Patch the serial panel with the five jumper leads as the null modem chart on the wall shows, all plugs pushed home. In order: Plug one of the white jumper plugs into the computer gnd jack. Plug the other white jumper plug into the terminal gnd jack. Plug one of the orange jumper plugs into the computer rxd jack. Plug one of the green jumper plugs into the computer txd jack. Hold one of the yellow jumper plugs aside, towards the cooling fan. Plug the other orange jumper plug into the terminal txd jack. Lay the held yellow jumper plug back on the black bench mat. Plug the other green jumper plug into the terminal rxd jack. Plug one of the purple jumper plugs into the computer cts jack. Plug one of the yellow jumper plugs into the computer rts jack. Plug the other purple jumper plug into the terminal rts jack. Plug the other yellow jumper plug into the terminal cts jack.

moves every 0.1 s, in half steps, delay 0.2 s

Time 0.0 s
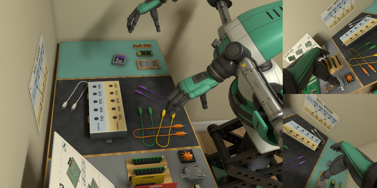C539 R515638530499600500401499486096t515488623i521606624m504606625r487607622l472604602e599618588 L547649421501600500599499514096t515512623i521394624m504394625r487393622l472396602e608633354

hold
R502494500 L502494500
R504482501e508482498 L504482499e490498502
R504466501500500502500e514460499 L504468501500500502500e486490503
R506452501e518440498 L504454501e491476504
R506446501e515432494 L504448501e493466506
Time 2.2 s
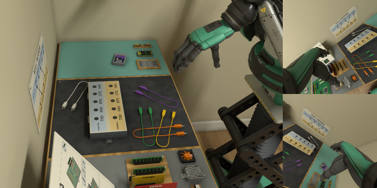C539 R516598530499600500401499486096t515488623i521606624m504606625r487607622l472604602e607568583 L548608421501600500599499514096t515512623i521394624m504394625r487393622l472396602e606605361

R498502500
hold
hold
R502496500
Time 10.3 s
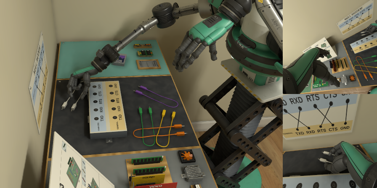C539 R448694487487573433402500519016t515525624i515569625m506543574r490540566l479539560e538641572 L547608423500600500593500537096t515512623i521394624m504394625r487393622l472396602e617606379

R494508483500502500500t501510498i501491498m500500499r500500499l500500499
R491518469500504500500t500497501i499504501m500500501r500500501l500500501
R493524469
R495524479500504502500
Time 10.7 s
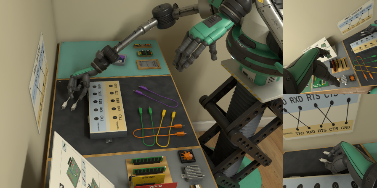C539 R447696484486573433402500520006t516531623i516562624m506544573r490540565l479539559e537642568 L547608423501600500593500537096t515512623i521394624m504394625r487393622l472396602e617606379

R498522490
R500518498
R500508502500500500500
R500502500
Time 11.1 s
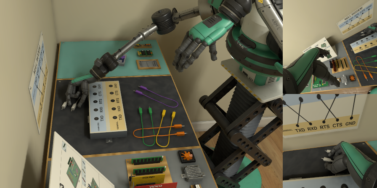C539 R446701481485573433402499521013t515527624i515567625m506544574r490540566l478539560e538645564 L547608423501600500593500537096t515512623i521394624m504394625r487393622l472396602e617606379

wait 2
R500500500t499504500i500497500
Rt499506500i500495500
Ri500495500
Rt499506500i500495500
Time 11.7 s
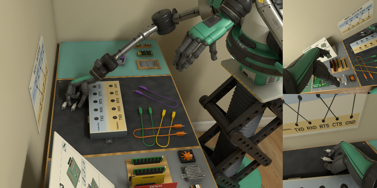C539 R446701481485573433402499521012t516528625i515566625m506544574r490540566l478539560e538645564 L547608423500600500593500537096t515512623i521394624m504394625r487393622l472396602e617606379

Rt499505500i500495500
Rt499505500i501495500
Rt499506500i501494500
Rt499503499i500498499
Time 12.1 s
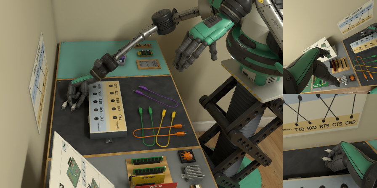C539 R446701481485573433402499521003t516534625i516560626m506544574r490540566l478539560e538645564 L547608423500600500593500537096t515512623i521394624m504394625r487393622l472396602e617606379

Rt500514495i502487495m500500499r500500498l501500499
Rt501524489i504477489m500500497r500500497l501500497
R500496500t501520492i503481492
R500478502t500514495i502486495m500500497r500500497l501500497
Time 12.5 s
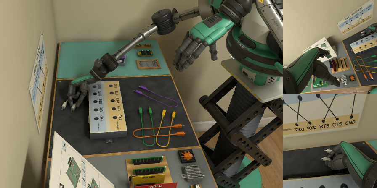C539 R446701481485573433402499521000t516536625i516558625m506544574r490540565l479539559e538645564 L547608423501600500593500537096t515512623i521394624m504394625r487393622l472396602e617606379

R503458503502498501500m500500497r500500497l501501497
R508442508514488509500t501514495m500500497e490464529
R515440513529474520500m500500497r500500497l500500498e490452537
R519450518541466527500t502517494i503482493m500500497r500501497l500500498
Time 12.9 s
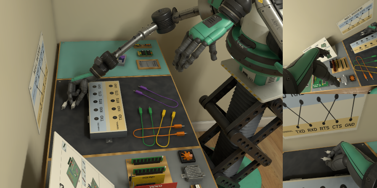C539 R446696481485574434402498520000t515536624i516558625m506544570r490540561l479540555e537642567 L547608423501600500593500537096t515512623i521394624m504394625r487393622l472396602e617606379

R521464520546462528500t503520492i504479491m500500497l500500498
R521472520546460530500t502518493i503481492m500500497r500501497l500501498
R521474520546458530500t502515495i503484494m500500497l500501498
R524478521548460530500t502514495i503486495m500500497r500501498
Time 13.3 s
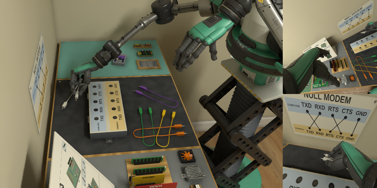C539 R450687486483587454403478493000t516537624i516558625m506544566r490541558l479540553e536633574 L547608423501600500593500537096t515512623i521394624m504394625r487393622l472396602e617606379

R524476521548460530500m500501498l500501499
R525478521548460530500r499502499
R525478521546460530500m500501499e504462526
R525480521546460530500
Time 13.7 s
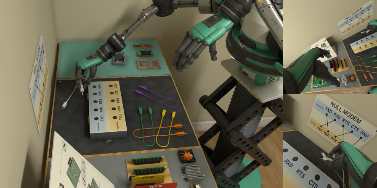C539 R454682491473594479416466457000t516536624i517558626m506545563r490541556l478541551e536627580 L547608423501600500593500537096t515512623i521394624m504394625r487393622l472396602e617606379

R524478523546460530500
R526480523548460528500
R526480523548460528500t502516494i501484493
R526482523548460530500
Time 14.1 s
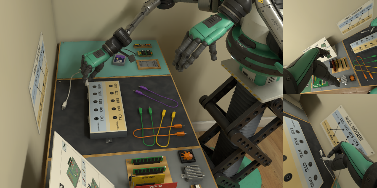C539 R459678496455589500440470426000t516536624i517558626m506545562r490543556l478541551e538620585 L547608423501600500593500537096t515512623i521394624m504394625r487393622l472396602e617606379

R526488525546460530500t502514495i501486494
R526510525546460528500i502486495
R524532525541466525500
R516546517527478516500
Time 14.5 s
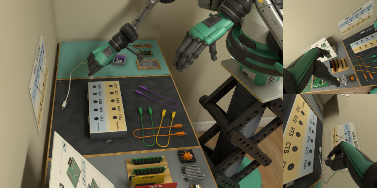C539 R463674502436575513468489406000t516536624i516558625m507545562r490543556l478541551e540616590 L547608423501600500593500537096t515512623i521394624m504394625r487393622l472396602e617606379

R508548506510490506500e500512498
R502532500
R500512498500500500500
hold
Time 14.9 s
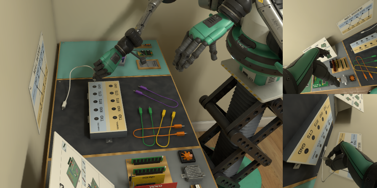C539 R466683505427566515482502402000t516536624i516558625m507545562r490543556l478541551e541618590 L547608423501600500593500537096t515512623i521394624m504394625r487393622l472396602e617606379

hold
hold
hold
R500504500498502500500
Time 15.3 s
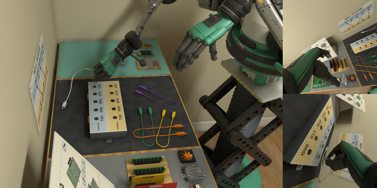C539 R466683504427566515482502402000t516536624i516558625m507545562r490543556l478541551e541618590 L547608423500600500593500537096t515512623i521394624m504394625r487393622l472396602e617606379

R500508500496504501500
R500510500
R498506499
R500506500
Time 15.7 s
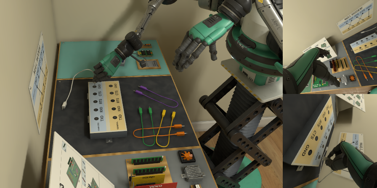C539 R466685504427566515480501402000t516536624i516558625m507545562r490543556l478541551e541620590 L547608423501600500593500537096t515512623i521394624m504394625r487393622l472396602e617606379

R500508500
R502508500
R502508500
hold
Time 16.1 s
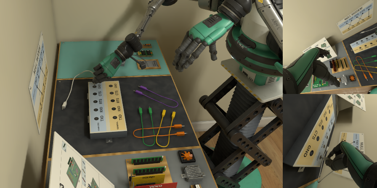C539 R465686504427566515480501402000t516537624i516558625m507545562r490543556l478541551e540621589 L547608423501600500593500537096t515512623i521394624m504394625r487393622l472396602e617606379

R500502500
hold
hold
R499506504t502517494i503482493
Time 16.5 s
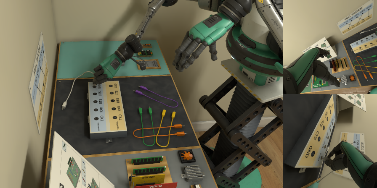C539 R465687504427566515480501402000t517537624i516558625m507545562r490543556l478541551e540621589 L547608423500600500593500537096t515512623i521394624m504394625r487393622l472396602e617606379

R499512506t502518493i504481492
R498518509t502521492i504478491
R498522507t503525489i505474488
R498528509t503528487i504470485
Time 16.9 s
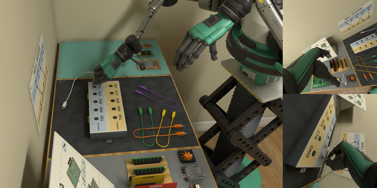C539 R465688505426566515480500402000t517537624i517558625m507545562r490543556l478541551e541622589 L547608423500600500593500537096t515512623i521394624m504394625r487393622l472396602e617606379

R498532511t505532484i506467482
R498526511t506535482i508464479
R499524513t507537479i509461475
Ri509460475
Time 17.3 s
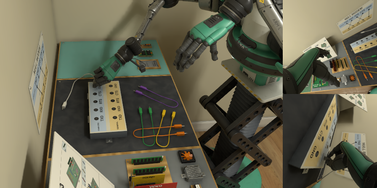C539 R465690505426565514481500402000t515538624i516558625m507545562r490543556l478541551e541623589 L548608423500600500593500537096t515512623i521394624m504394625r487393622l472396602e617606379

Rt506538478i509461476
hold
hold
R498520511t507535480i509458475
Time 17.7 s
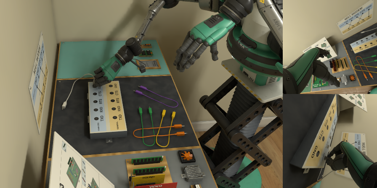C539 R465691505426565514481499402000t513540623i515560626m507545562r490543556l478541551e541624589 L548608423500600500593500537096t515512623i521394624m504394625r487393622l472396602e617606379

R499522513
hold
R497522513
hold
Rt509533481
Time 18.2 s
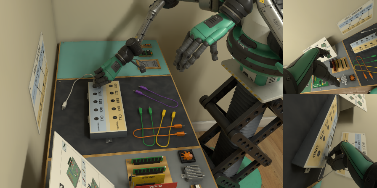C539 R466691505426565514481499402000t512542622i515562626m507545562r490543556l478541551e541624590 L548608423500600500593500537096t515512623i521394624m504394625r487393622l472396602e617606379

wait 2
R498514509t504518492i504476491
R499508506t499500500i500499500
R499502504t500499500i500501500
R499498502t500499500i500501500
R498496500t501498500i500501499
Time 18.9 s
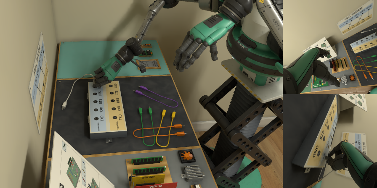C539 R466691506426566515480500402000t511541622i515565627m507545562r490543556l478541551e541623590 L547608423500600500593500537096t515512623i521394624m504394625r487393622l472396602e617606379

R502492500t500497500i500501499
R514480497t501488501i500505499m500499504r500500503l500500502
R525464494498502499500t502488501i500505499r500499504l500499503
R526442490490508492500t502490502i500502500m500499508r500498507l501498506e505470513
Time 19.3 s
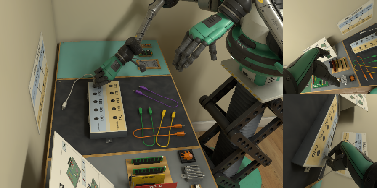C539 R466689506427566515480501402004t512537622i515567626m507545563r490543556l478542551e541622590 L547608423501600500593500537096t515512623i521394624m504394625r487393622l472396602e617606379

R516426488480518484500t502495501i500498500m500499507
R493428487467528475500m500500506r500500504l500500503
R475444490458534469500m500499503r500500502l500500502
R457456492453538468500m500500502r500500502l500500502
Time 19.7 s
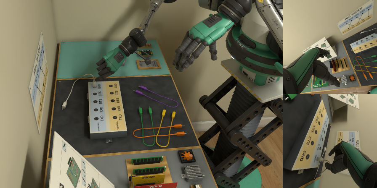C539 R470677503435575513469490405014t514527624i515569625m507543572r490541563l478540557e542617592 L547608423500600500593500537096t515512623i521394624m504394625r487393622l472396602e617606379

R449468494453538468500m500500502l501499502
R445480493455538468500r500500502
R442488491455538466500r500499501
R443498493453538468500
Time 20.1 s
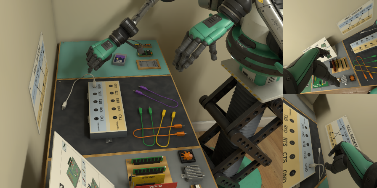C539 R461670501457590500441472424013t514527624i515568625m507543574r490541565l479539559e540617589 L547608423500600500593500537096t515512623i521394624m504394625r487393622l472396602e617606379

R443508495453538468500
R447518494453538468500e484516469
R450526496453538468500e484518467
R454534497455538468500
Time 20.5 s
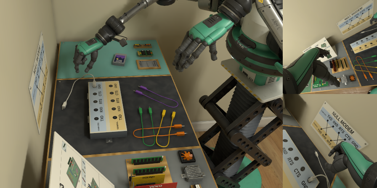C539 R451672499477595478417469453013t514527624i515568625m507543574r490540566l479539559e537620583 L547608423500600500593500537096t515512623i521394624m504394625r487393622l472396602e617606379

R460540497455538468500
R466542494453538468500
R470548493453538468500
R472556486458536471500
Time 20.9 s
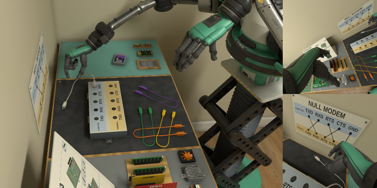C539 R443679496490587452403481486013t514527624i515568625m507543574r490540566l479539559e535626577 L547608423500600500593500537096t515512623i521394624m504394625r487393622l472396602e617606379

R476562479463532474500
R483558471475520483500
R487546470488510493500
R493526479
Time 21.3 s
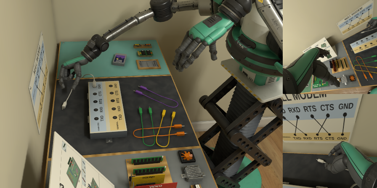C539 R438691492493573433400499510013t514527624i515568625m507543574r490540566l479539559e534634567 L547608423500600500593500537096t515512623i521394624m504394625r487393622l472396602e617606379

hold
hold
hold
hold
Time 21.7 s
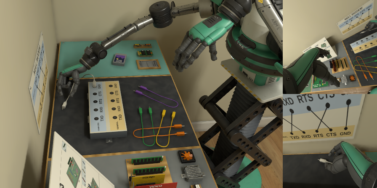C539 R437694489492572432401500511013t514527624i515568625m507543574r490540566l479539559e534636563 L547608423500600500593500537096t515512623i521394624m504394625r487393622l472396602e617606379

hold
R496508482502500500500
R493518469
R494526466502498500500
R495526479
